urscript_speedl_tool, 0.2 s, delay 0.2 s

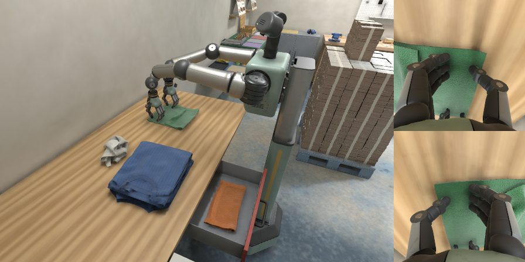R -165 754 1470, 4 100 -1, 92 -4 -38, 36, tips 0 -27 144, 23 27 147, 0 27 147, -23 26 147. L -244 753 1282, 4 100 -2, -92 4 39, 37, tips 0 28 145, 23 -27 146, 0 -27 147, -23 -27 147. Base. Camera 1635, 2 55 83, 100 -3 0

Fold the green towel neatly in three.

speedl(in_tool([0.000, 0.007, -0.003, 0.00, 0.00, 0.00]), a=5) # right
rq_move(191) # right
set_thumb([0.000, 0.025, -0.003]) # right
set_index([0.000, -0.010, -0.002]) # right
set_middle([0.000, -0.010, -0.002]) # right
set_ring([0.000, -0.012, -0.002]) # right
speedl(in_tool([0.000, -0.008, 0.002, 0.00, 0.00, 0.00]), a=5) # left
rq_move(194) # left
set_thumb([0.000, -0.023, -0.008]) # left
set_index([0.000, 0.011, -0.003]) # left
set_middle([0.000, 0.013, -0.003]) # left
set_ring([0.000, 0.010, -0.003]) # left
set_base([0.000, 0.000, 0.00])
